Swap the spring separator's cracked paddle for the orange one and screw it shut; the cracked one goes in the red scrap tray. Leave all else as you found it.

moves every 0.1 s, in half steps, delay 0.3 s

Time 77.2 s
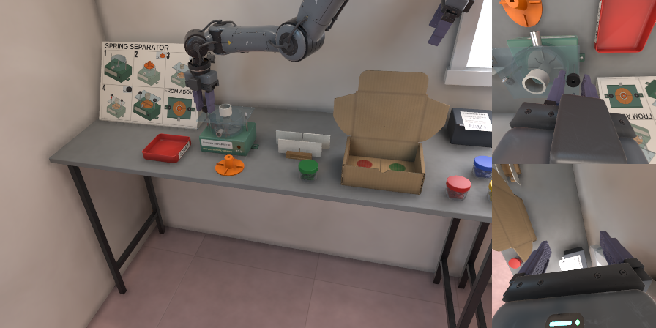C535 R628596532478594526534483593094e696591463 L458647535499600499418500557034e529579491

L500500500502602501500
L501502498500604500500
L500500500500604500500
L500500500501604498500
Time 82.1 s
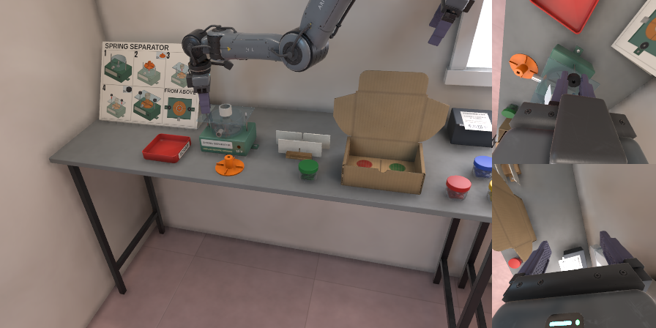C535 R628596533478594526534483592094e696591463 L458647535500600500485500599025e530582483

L498498499500396500500
L498498499500394500500
L498498499502396501500
L498498499502396501500
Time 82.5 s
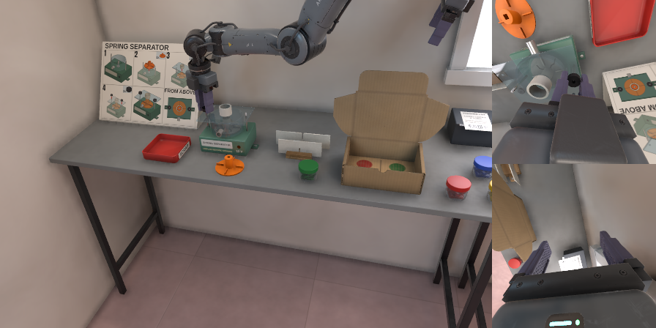C535 R628596533478594526534482592094e696591463 L458647535500600500418500557025e530580488

L498498499500398500500
L498500499500432500500
L498500499500476500500
hold
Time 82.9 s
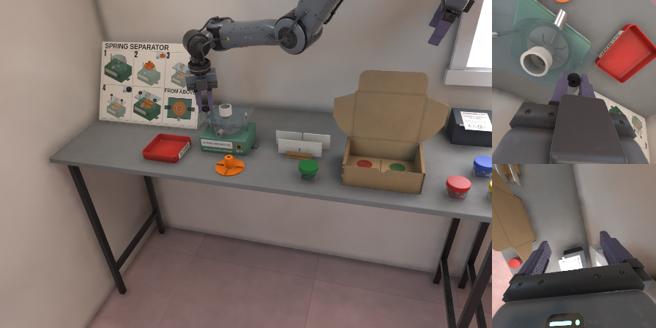C535 R628596533478594526534482592094e696591463 L458647535500600500402500480025e528576497

hold
L498500499500502500510
L498500499500500500509
hold
L498500499500502500500
hold
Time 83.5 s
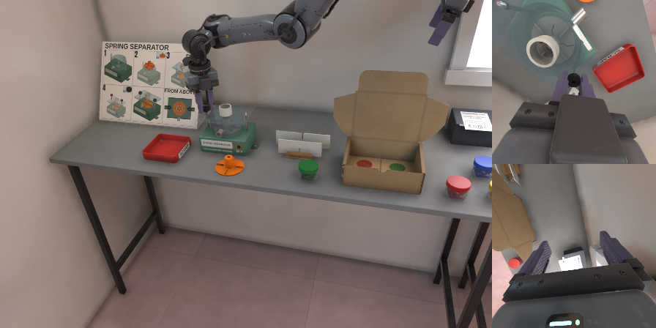C535 R628596533478594526534483592094e696591463 L458647535500600500408500460025e528573501

L502500501
L502500501500518500500
L500500500500558500500
L498500499500590500500
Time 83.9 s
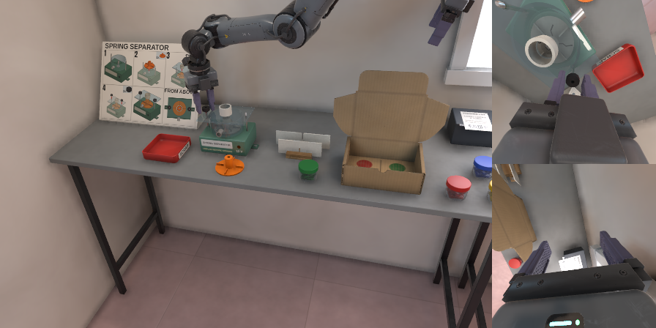C535 R628596532478594526534483593094e696591463 L457647535500600500408500461034e528573501

L500500500500602500500
L502500501500604500500
L500500500500606500500
L500500500502604501500
